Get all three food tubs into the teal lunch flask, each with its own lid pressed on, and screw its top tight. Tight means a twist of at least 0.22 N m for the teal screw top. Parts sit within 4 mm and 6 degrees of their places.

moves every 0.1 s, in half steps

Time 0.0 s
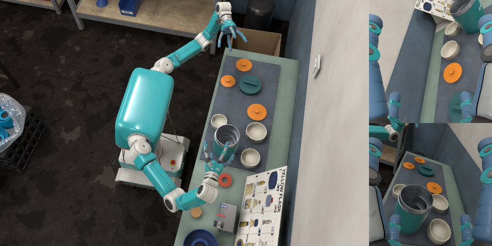C561 R530839403528509596586541471126t500427623i572500623m500572623r428500623e479896362 L556840558520525405402501479126t500573623i573500623m500427623r427500623e519894611

R498496500 L498498500
R498494500 L496494501
R496484501e496486499 L496484501e493486506
R494472501500500498500e491474498 L496472501e488472511
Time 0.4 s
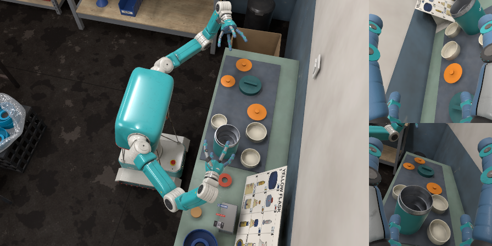C561 R530836403528509596586541471126t500427623i572500623m500572623r428500623e479895362 L555838558520525405402501479126t500573623i573500623m500427623r427500623e518893611

R492462502e490464500 L494462501500500498500e486464509
R496456501e490456502 L496456501e487456507
R498448500e492446502 L496448501e489446504
R498450498e495450503 L496450501e490450502
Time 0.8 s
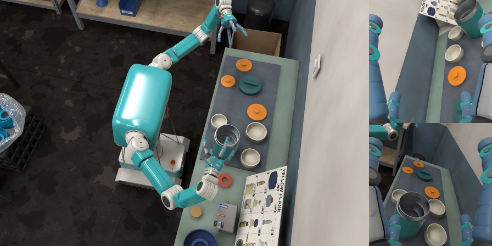C561 R529826403528509596587540471126t500427623i572500623m500572623r428500623e477884362 L555828558520525405402501479126t500573623i573500623m500427623r427500623e516882613

R498456500e493454504 L498454500e490454502
R498456500e492454502 L498454500e490454502
R498454500e495454503 L498454500e492456502
R498458500e495458503 L498460500e492460502
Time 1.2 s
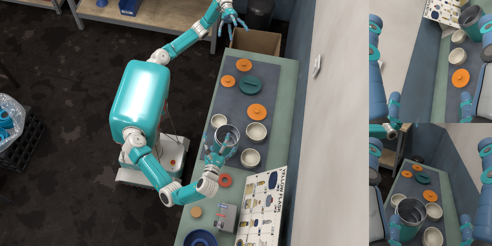C561 R529817403528509596587540471126t500427623i572500623m500572623r428500623e476874363 L555819558520525405402501479126t500573623i573500623m500427623r427500623e514872613

R498458500e495458503 L498460500e492458502
R498456500e495454503 L498454500e492454502
R498456500e494454501 L498452500e492454502
R498458500e494458501 L500460500e494460501
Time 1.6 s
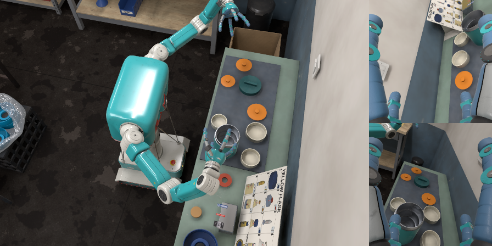C561 R529808403528509596587540471126t500427623i572500623m500572623r428500623e475864363 L555810558520525405402501479126t500573623i573500623m500427623r427500623e512862613

R498460500e496460503 L500462500e494462501
R498458500e495458503 L498458500e494460501
R498456500e494454501 L498454500e494454501
R500454500e494452501 L498454500e494454501
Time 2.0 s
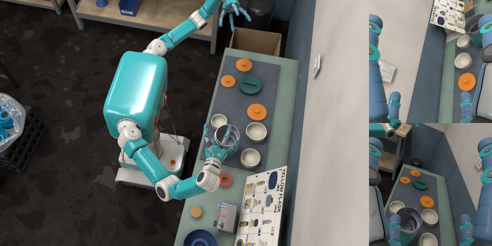C561 R529799403528509595587540471126t500427623i572500623m500572623r428500623e473854364 L555801558520525405402501479126t500573623i573500623m500427623r427500623e511853614

R500456500e496454503 L500456502e494456501
R498454500e496454503 L500454500e494454501
R498452500e496452501 L498452500e492452502
R500458500e494456499 L498456500e493456504
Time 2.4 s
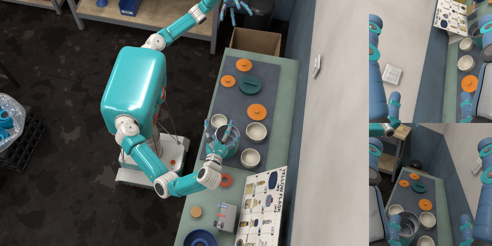C561 R529790403528509596587540471126t500427623i572500623m500572623r428500623e473844364 L555791558520525405402501479126t500573623i573500623m500427623r427500623e510842614

R500466500e494464499 L500466500e493464506
R500476500e494476499 L500478500e493474506
R498486500500500500500 L498488500500500502500e493488506
hold
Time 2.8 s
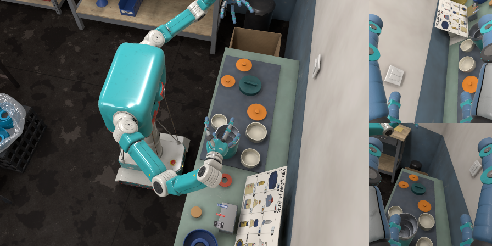C561 R530787403528509595587541470126t500427623i572500623m500572623r428500623e471838364 L555788558520525405402500479126t500573623i573500623m500427623r427500623e508836615

hold
R498494500
hold
hold
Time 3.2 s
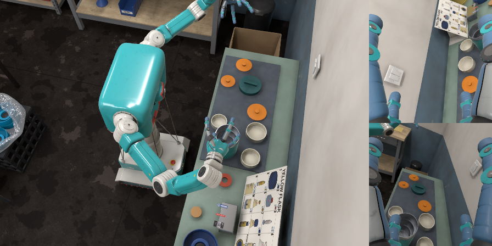C561 R530786403528509595586541470126t500427623i572500623m500572623r428500623e472839364 L556788558520525405402500479126t500573623i573500623m500427623r427500623e508836615

B499500497
B496500488
B493500476
R492494500500500500500 L494494499 B490500465
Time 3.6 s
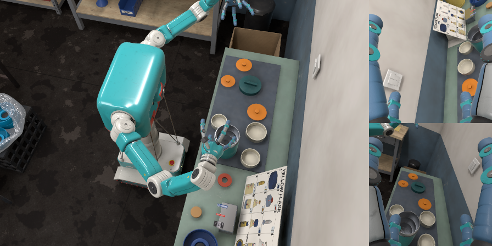C561 R523786399532509594585541467126t500427623i572500623m500572623r428500623e466838364 L556788553516525404401500484126t500573623i573500623m500427623r427500623e510836613

R494496499 B486499456
R498498498 L500498498 B483498447
B482496436
R496496499 L498496498 B480495425
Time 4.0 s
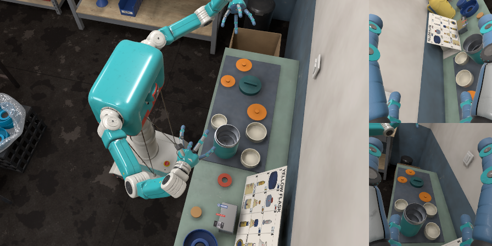C561 R503786390545509589580541456126t500427623i572500623m500572623r428500623e442838363 L556788539503525403400500497126t500573623i573500623m500427623r427500623e518836605

B477494414
L498496498 B476493404
R496494501 B476491398
B476490395
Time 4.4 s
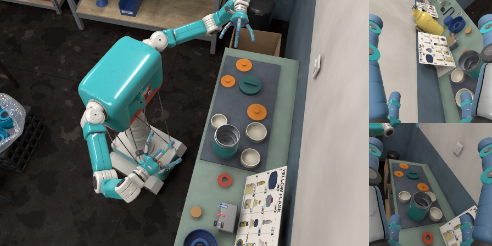C561 R470786382562509578569541440126t500427623i572500623m500572623r428500623e407838367 L552788515483525405402500518126t500573623i573500623m500427623r427500623e529836589

R498496500500502500500 B477488394
R496496501 B479486398
B480484403
B482482408
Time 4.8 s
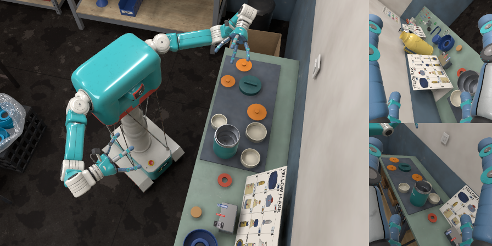C561 R435786379578509562554541426126t500427623i572500623m500572623r428500623e369839379 L545788492463525411408500538126t500573623i573500623m500427623r427500623e537836569

B485480414
B488478422
B490477430
R502496502 B492476440
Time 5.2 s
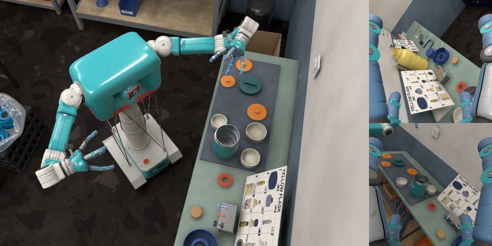C561 R413786381586509550543541419126t500427623i572500623m500572623r428500623e346839391 L538788477450525417414500551126t500573623i573500623m500427623r427500623e541836552

R502496502 B496474454
R502498500500498500500 L500496502 B499473470
hold
R505496503
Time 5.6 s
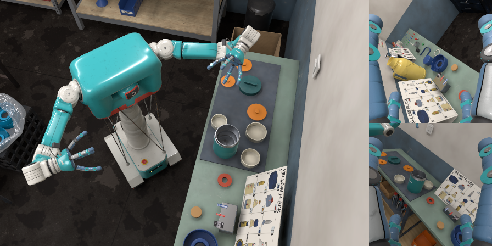C561 R404787380589509545537541417126t500427623i572500623m500572623r428500623e336838397 L535788467444525421418500557126t500573623i573500623m500427623r427500623e544836541

R500492508 L498496511
L497496505
hold
hold
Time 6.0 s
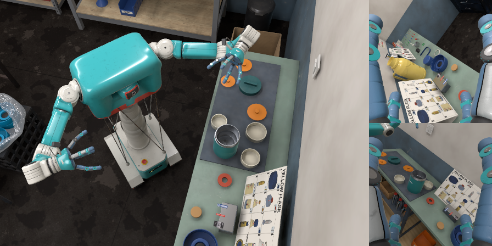C561 R404787380589509545537541417126t500427623i572500623m500572623r428500623e336838397 L535788467445525421418500557126t500573623i573500623m500427623r427500623e544836541

hold
hold
hold
L503520514508496498500t500497500i496500500m500504500r504500500 B500500500
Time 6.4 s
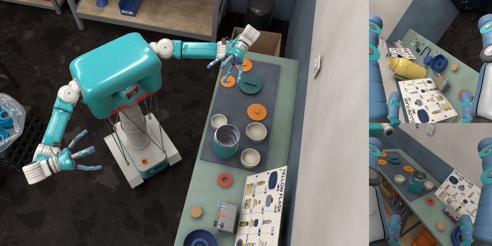C561 R404786381589509545538541417126t500427623i572500623m500572623r428500623e336838397 L535789468445526420418500557126t500573623i573500623m500427623r427500623e544836542

L508546529516490497500t500488500i488500500m500512500r512500500
L511566543522486498500t500488500i488500500m500512500r512500500
L514576550526484497500t500490500i489500500m500511500r511500500
L514582550530484496500t500494500i489500500m500511500r511500500
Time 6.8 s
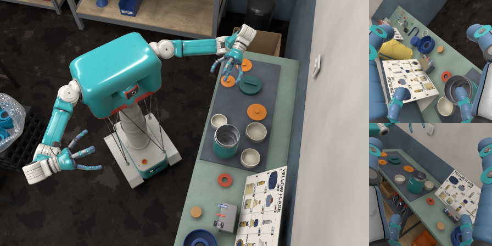C561 R404786381589510545538541417126t500427623i572500623m500572623r428500623e336838397 L538805478455541421412493547104t500559623i558500623m500442623r442500623e544841555

L515584552530484496500t500495500i489500500m500511500r511500500
L515582556530484496500t500495500i489500500m500511500r511500500
L515582556530484496500t500494500i489500500m500511500r511500500
L513580556530484496500t500493500i489500500m500511500r511500500
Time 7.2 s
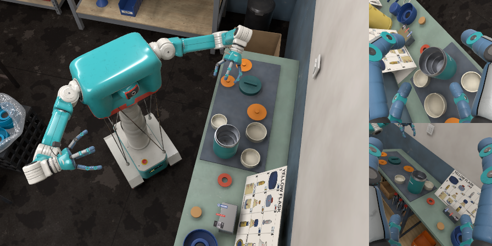C561 R404786381589509545538541417126t500427623i572500623m500572623r428500623e336838397 L542824490466559427406487533084t500552624i545500624m500455624r455500624e541847570

L513580556529484494500t500492500i488500500m500512500r512500500
L516580558529484494500t500491500i488500500m500512500r512500500
L516580560530484496500t500491500i488500500m500512500r512500500e477522549
L514578560530484496500t500489500i494500500m500506500r506500500e473510558
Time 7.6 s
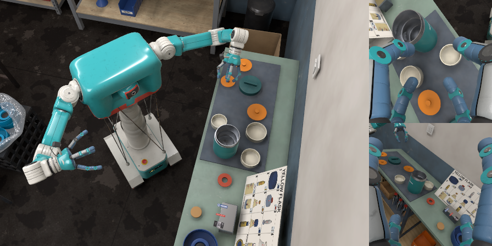C561 R404786381589509545538541417126t500427623i572500623m500572623r428500623e336838397 L546843503477575438403484517059t500541624i532500624m500468624r468500624e536852581

L514578560530484496500t500488500i494500500m500506500r506500500e470498563
L514576560530484496500t500487500e470500555
L515576562530484496500t500493498i487500496m500513496r513500496e472506544
L513576563530484496500t500497499i498500499m500502499r502500499e469498549
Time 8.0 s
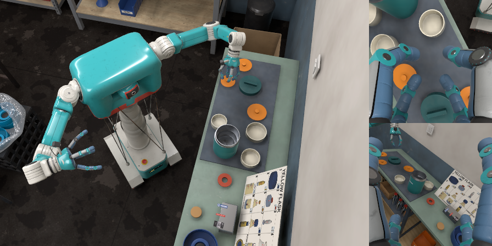C561 R404786381589509545538541417126t500427623i572500623m500572623r428500623e336838397 L549862517486588455401485501038t500528623i523500622m500477622r477500622e530853594

R498498500 L513576563530482496500t500498500i501500500m500499500r499500500e469498547
L513574565530482496500e471502538
L513576565530484496500e469492541
L513576565529484494500e471486538
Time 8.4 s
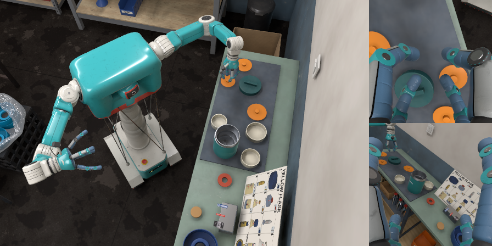C561 R404786381589510545538541417126t500427623i572500623m500572623r428500623e336838397 L553879532494596474402490485039t500527623i526500623m500474623r474500623e523853603

R498496502 L511574565529482494500
L511574565530482496500
L513574565528484496500
L510570561522488498500
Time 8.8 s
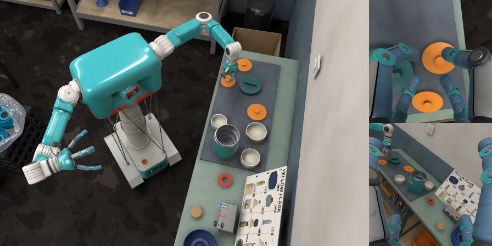C561 R404786381589509545538541417126t500427623i572500623m500572623r428500623e336838397 L556897546499600495404498472039t500526623i526500623m500474623r474500623e518853609

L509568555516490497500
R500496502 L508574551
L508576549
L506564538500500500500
